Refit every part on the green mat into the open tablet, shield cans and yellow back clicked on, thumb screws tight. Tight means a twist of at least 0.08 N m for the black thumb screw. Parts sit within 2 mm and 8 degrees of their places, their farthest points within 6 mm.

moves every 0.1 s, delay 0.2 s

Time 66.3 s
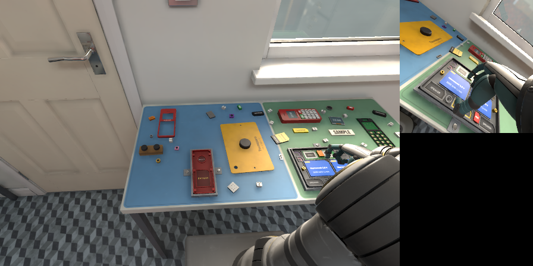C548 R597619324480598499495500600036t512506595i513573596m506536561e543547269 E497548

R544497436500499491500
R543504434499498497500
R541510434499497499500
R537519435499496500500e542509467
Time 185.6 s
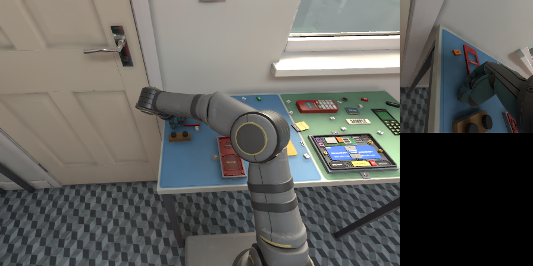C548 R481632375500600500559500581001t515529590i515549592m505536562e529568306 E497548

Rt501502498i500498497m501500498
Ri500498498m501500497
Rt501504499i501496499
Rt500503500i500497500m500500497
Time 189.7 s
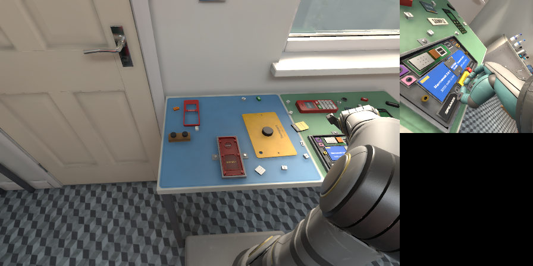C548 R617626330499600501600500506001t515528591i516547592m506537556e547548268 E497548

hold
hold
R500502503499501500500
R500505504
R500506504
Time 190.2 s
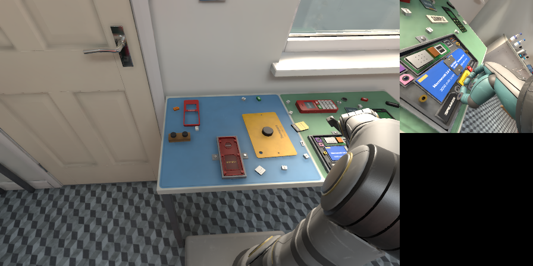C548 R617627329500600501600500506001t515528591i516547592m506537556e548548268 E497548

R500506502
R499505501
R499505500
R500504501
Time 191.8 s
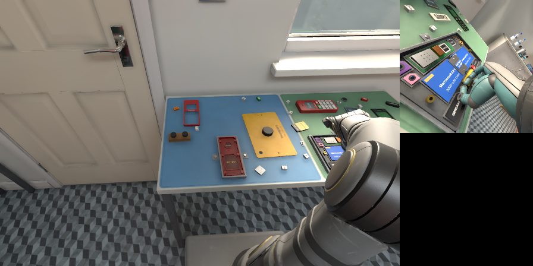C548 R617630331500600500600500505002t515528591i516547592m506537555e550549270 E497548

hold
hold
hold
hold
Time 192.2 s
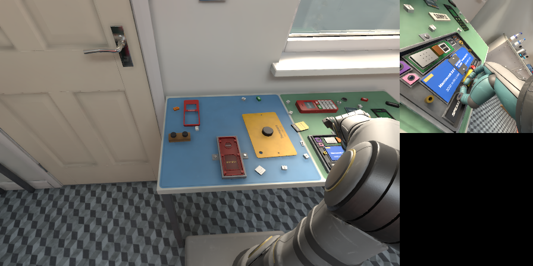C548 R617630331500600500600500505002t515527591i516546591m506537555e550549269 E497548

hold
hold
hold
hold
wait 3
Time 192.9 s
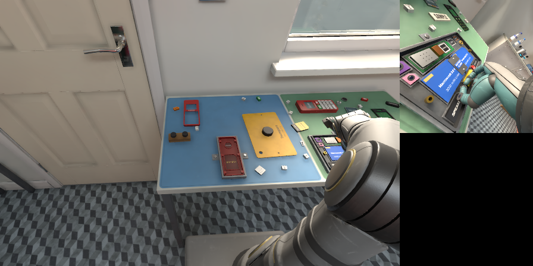C548 R617630331500600500600500505002t515527591i516546591m506537555e550549269 E497548

hold
hold
hold
Rt500506497i500497500m500500499
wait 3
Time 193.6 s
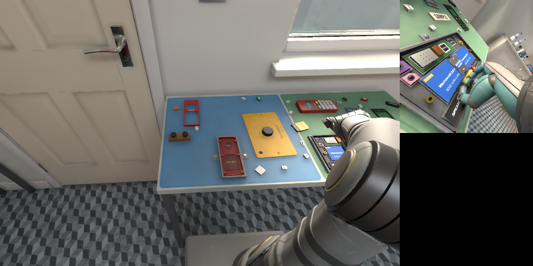C548 R617630331500600500600500505002t515527591i516546591m506537555e550549269 E497548

hold
hold
hold
hold
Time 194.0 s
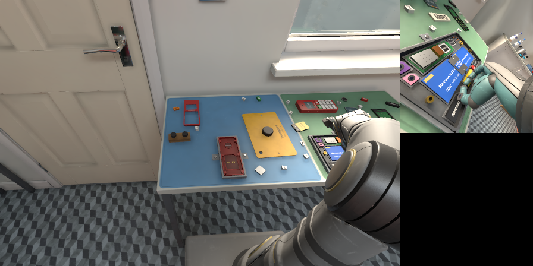C548 R617630331500600500600500505002t515528591i516546592m506537554e550549269 E497548

hold
hold
hold
hold
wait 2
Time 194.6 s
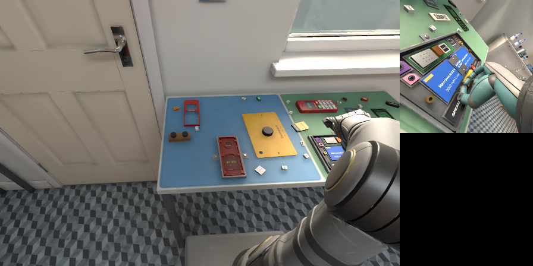C548 R617630331500600500600500505001t515528591i516546592m506537554e550549269 E497548

hold
hold
hold
hold
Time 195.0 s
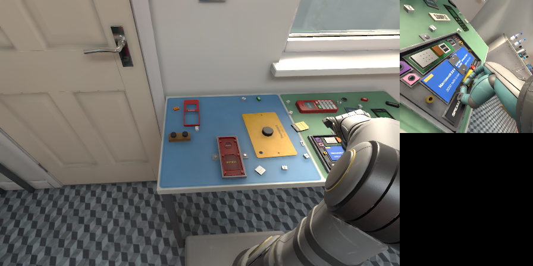C548 R617630331500600500600500505001t515528591i516546592m506537554e550549269 E497548

hold
R500501500t500503498i500498499
R500500500t500501500i500499500
R500499500t500499500i500501500
R500498500t500498500i500502500
R500495501t500497500i500503500
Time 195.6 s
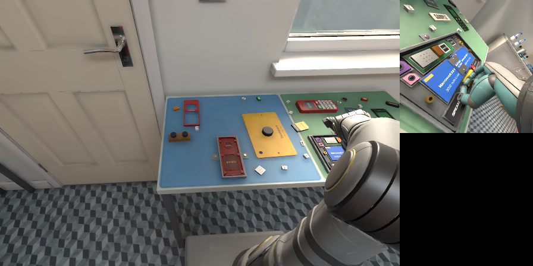C548 R617630331500600500600500505002t514527591i515546592m506537554e550549269 E497548

R499492502t500498500i499505500m500500503
R492486505500499500500t500501500m500500505
R483482511501498500500t500501500m500500505
R469481520502496500500m499500505
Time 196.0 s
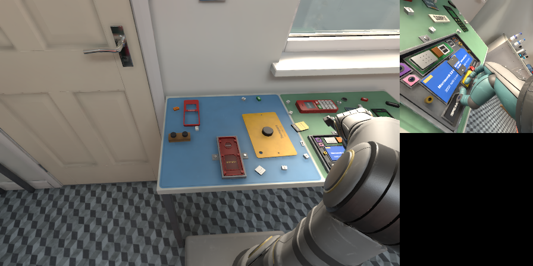C548 R617628331500600500600500505006t514525591i515551592m506537555e549549269 E497548

R456484528503495500500
R444490535504494500500
R438495538504493501500m500500501
R435498540504493501500m500500501
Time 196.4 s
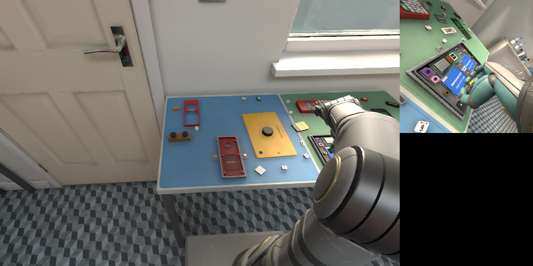C548 R608623336500600502600500509006t514526591i515552592m505537561e545548267 E497548

R434499540504493501500
R433500539504493501500
R432501538504493501500
R431501537504493501500
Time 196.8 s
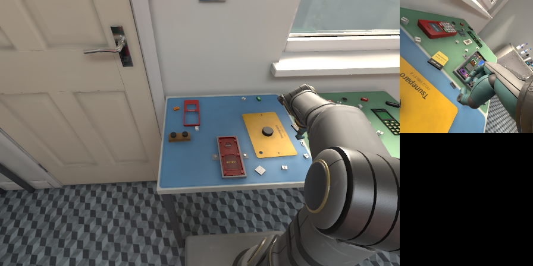C548 R584621351499600507598500518006t514526591i515552592m505536562e543548268 E497548

R431500536504493502500
R431500534504493502500
R430500533504493502500
R430500532504493501500e504511533
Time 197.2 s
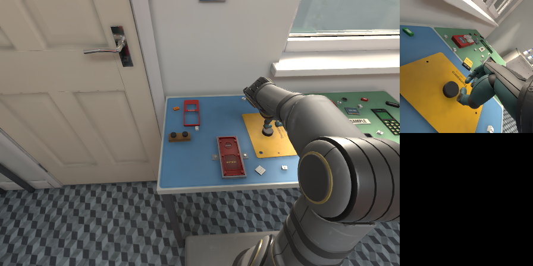C548 R564621362498599511597499524006t514526591i515552592m505536562e544549274 E497548

R430500531505493502500e501514536
R429500530505493502500
R429500529505493502500
R428501528504492502500
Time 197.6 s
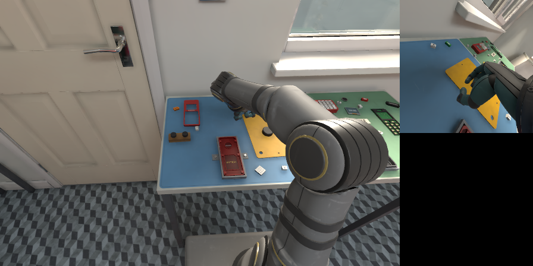C548 R537621374495599515594500533006t514526591i515552592m505536562e545553284 E497548

R428501527504492502500
R428501527504492502500
R428500526505493502500
R430502525505493503500
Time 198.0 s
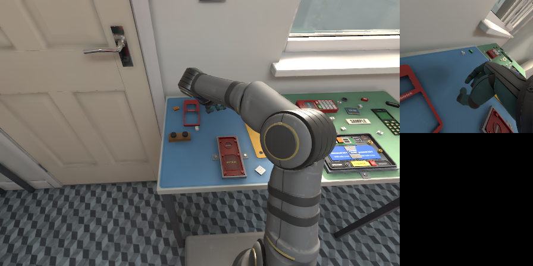C548 R512621383491598519591500541006t514526591i515552592m505536562e540559297 E497548

R433504524505493503500e463536526
R443508521504493502500
R455512517503494502500
R471513511
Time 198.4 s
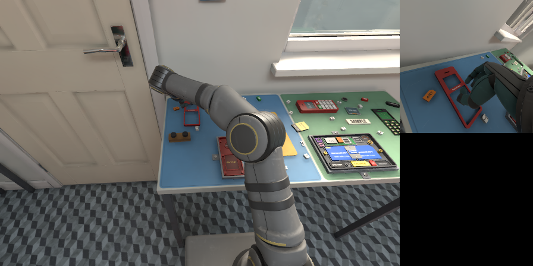C548 R489622392487596523588500548006t514526591i515552592m505536562e528570307 E497548

R485512506
R494508503
R499504501
hold
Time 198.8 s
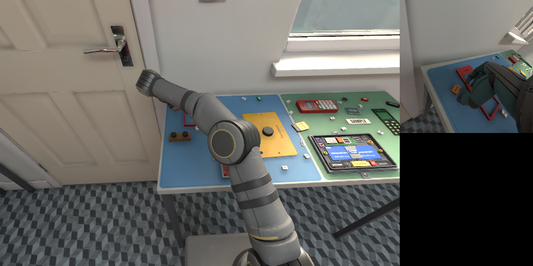C548 R479626395485596524586500552006t514526591i515552592m505536562e520579311 E497548

hold
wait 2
R500500500t500495500i500505500
R500502502501501500500t499492500i499508499
R500504503
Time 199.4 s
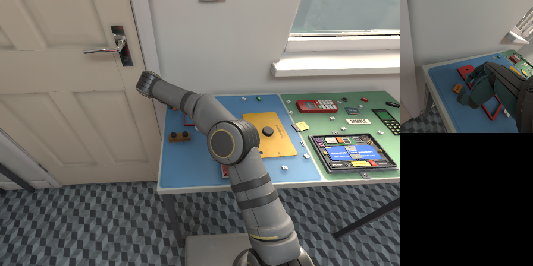C548 R479627395485596524586500552006t514526591i515553592m505536562e519579312 E497548

R500505504501502500500i499504500
R500505503
R500505503
R500505503500501500500
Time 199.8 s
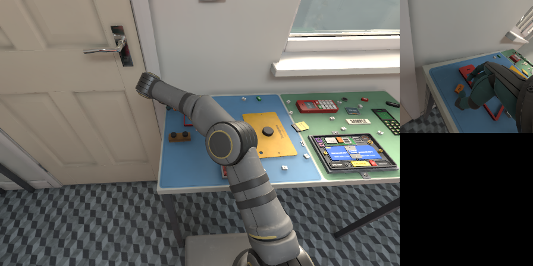C548 R478629396485596526586500551017t514519591i514560591m505537562e518581312 E497548

R499505502
R499506502
R500505501
R500504501
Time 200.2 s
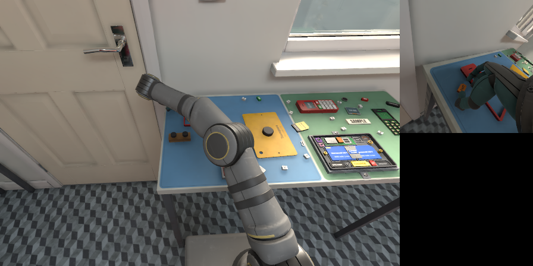C548 R478631397486596526587500550018t513518591i514561592m505537562e517583313 E497548

hold
hold
hold
Rt501503500i501497500
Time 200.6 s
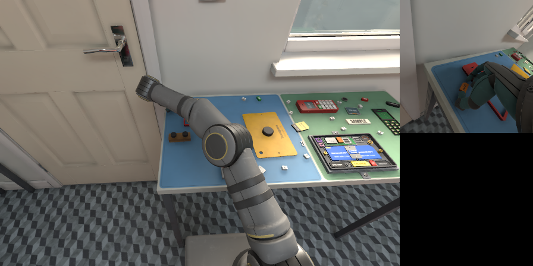C548 R477632397486596526587500550018t513518591i514561592m505537562e517584313 E497548

Rt501505500i501495500
Ri501495500
Ri500495500
Ri500495500
Rt500502500i500495500
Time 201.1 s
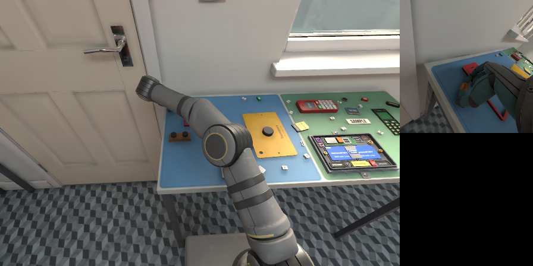C548 R478632397486596526587500550011t514523591i515556592m505537562e517584313 E497548

R501500500t500498499i500499499
Rt500501498i501497498m500500499
Rt500503498m500500497
Rt500504499i500497499
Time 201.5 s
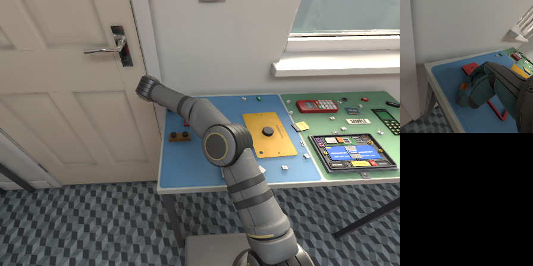C548 R478632397486596526587500550010t514522591i515553592m505537562e517583313 E497548

Rt500503499m500500497
Rt500501499i500497499m500500497
hold
hold
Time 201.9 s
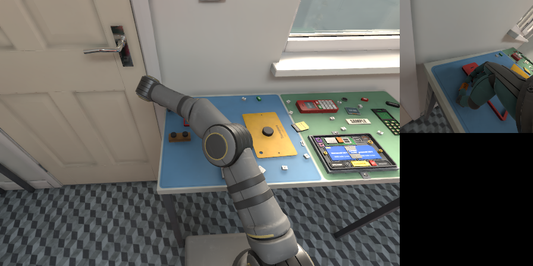C548 R478632397486596526587500550009t514523591i515553592m505537558e517583313 E497548

R501496500
R501491500
R501480500
R501471500
R501472500
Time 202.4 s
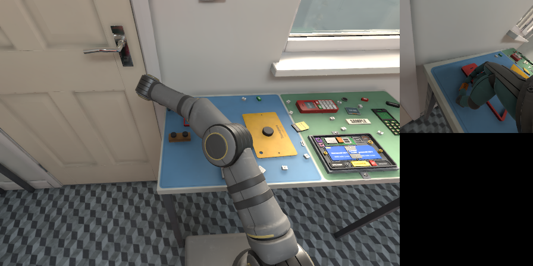C548 R478630397486596526587500550009t514523590i515553592m505537557e517583313 E497548

R501478500
R500487500
hold
hold
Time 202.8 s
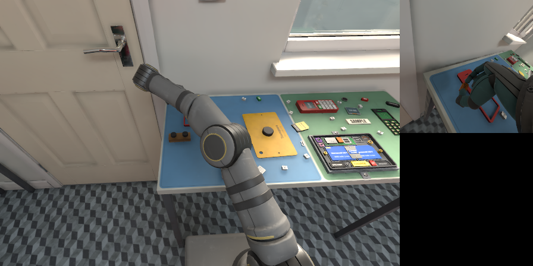C548 R478622397486596526587500550009t514523590i515553592m505537557e516582312 E497548

hold
hold
B500498500
B500493500
B500486500
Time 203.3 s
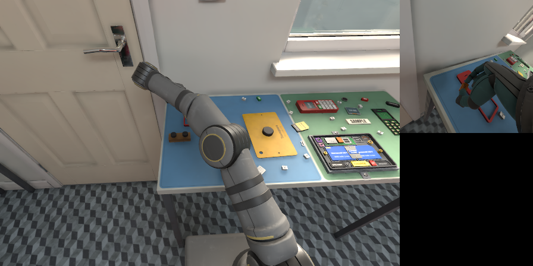C548 R478621397486596526587500550009t514523590i515553592m505537557e515582311 E497548

B500478500
B500470500
B500462500
B500456500
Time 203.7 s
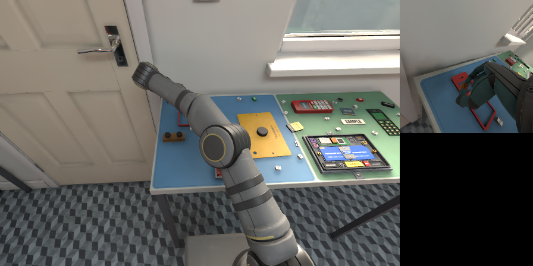C548 R482623400486596526587500548009t514523590i515553592m505537557e517584313 E497548

B500450500
R501500500 B500444500
B500439500
B500435500
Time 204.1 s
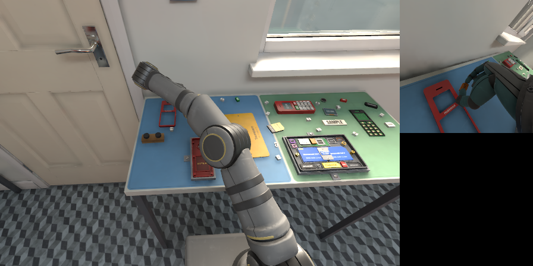C548 R480621401486596526587500549009t514523590i515553592m505537557e514582315 E497548

B500432500
B500430500
B500428500
B500427500
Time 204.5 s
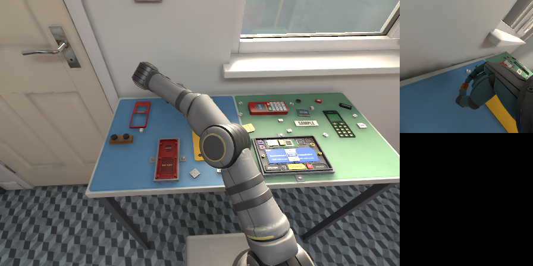C548 R480624400486596526587500549009t514523590i515553592m505537557e513585314 E497548

B500426500
B500427500
B500429500
B500432500
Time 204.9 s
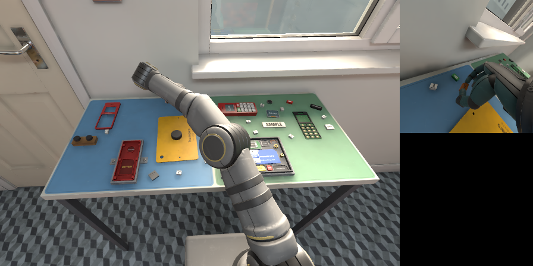C548 R479620401486596526587500550009t514523590i515553592m505537557e513581315 E497548

B500435500
B500439500
B500443500
B500449500
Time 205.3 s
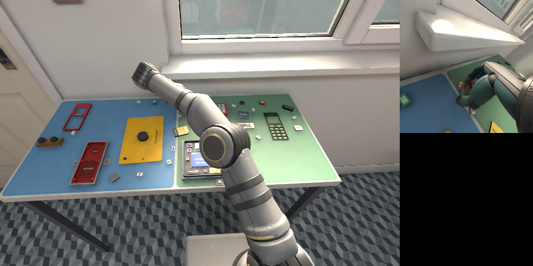C548 R479619401486596526587500549009t514523590i515553592m505537557e512580315 E497548

B500455499
B500462499
B500469500
B500476501
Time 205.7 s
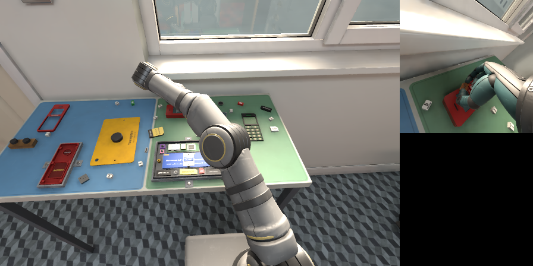C548 R480622398486596526588500548009t514523590i515553592m505537557e514583311 E497548

B500484500
B500492500
hold
hold
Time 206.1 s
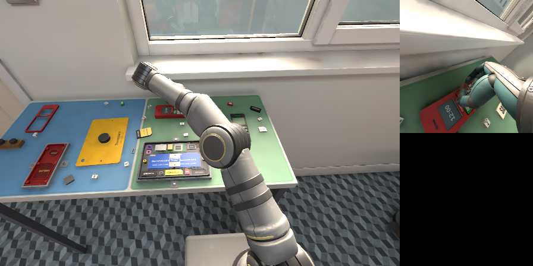C548 R477620401486596526587500549009t514523590i515553592m505537557e513581315 E497548

hold
hold
R503499496500501500500
R505498491500502499500
R510498481501505498500
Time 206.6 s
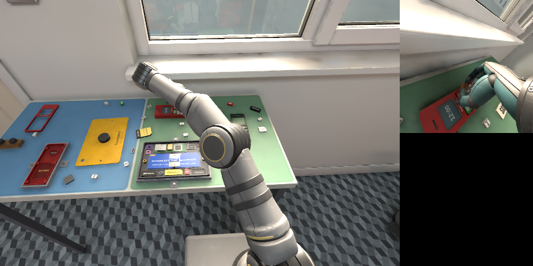C548 R477620401486596526587500549009t514523590i515553592m505537557e514581315 E497548

R515499470501508497500
R522499457502512496500
R527500446502515495500
R532500437502517493500
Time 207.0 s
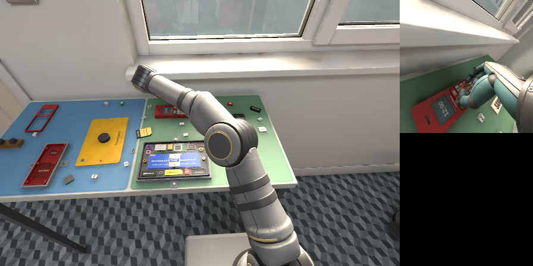C548 R479620396489596527589498545009t514523590i515553592m505537557e517575312 E497548

R534500433501519492500e517467469
R535500432501519492500t500502499i501496498e514471469
R533501435501519493500t500503499i501495498e512476471
R529505443500516493500m500501499
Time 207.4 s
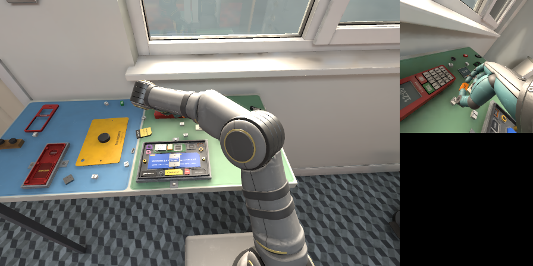C548 R489620377500595531595490528009t514523590i515553592m505537557e523562303 E497548

R523508454500513494500m500501498
R515511470499509496500
R508511483
R504509493
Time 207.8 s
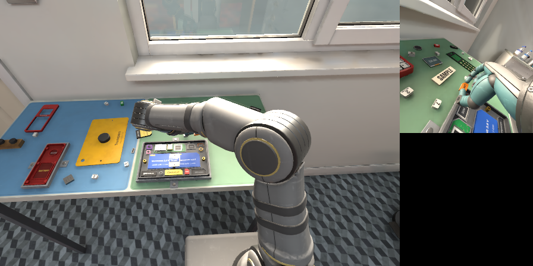C548 R499621357514594531598483509010t515523591i515553592m505537556e527555294 E497548

Rt500501499i500497499
Rm500499501
Rt500502499m500499502
hold
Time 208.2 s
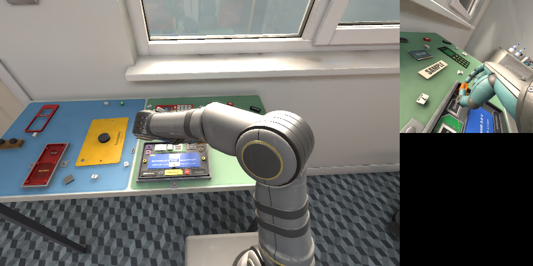C548 R501624352517594530598481505010t515523591i515553592m505538555e527555293 E497548

hold
R501502501500501500500
R501504501
R500506501
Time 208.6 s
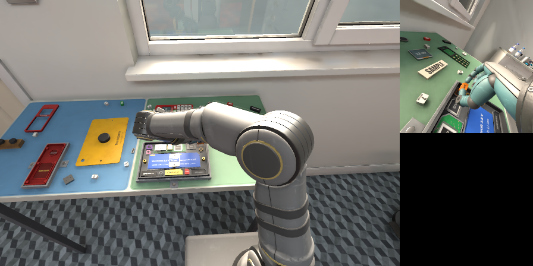C548 R501624352517594530598481505009t515523591i515553592m505537557e527555293 E497548

R500506501
R501505501
R501504500
R501503500
